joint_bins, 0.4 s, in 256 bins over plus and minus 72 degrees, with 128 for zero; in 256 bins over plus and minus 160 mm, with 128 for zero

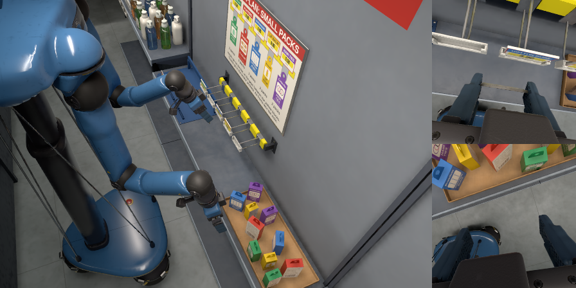R joints 45 2 122 11 -111 -34, 377 -459 987, 29 -3 -96, -10 -99 0, 94. L joints -40 10 118 -18 -101 36, 481 -36 1040, 52 -4 -85, 4 -100 7, 59. Torso joints 751. Base. Camera 141 -951 1988, 26 60 -76, 94 -35 4

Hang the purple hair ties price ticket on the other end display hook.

128 128 128 128 128 128 255 114 149 109 122 123 139 135 128 128 128 128
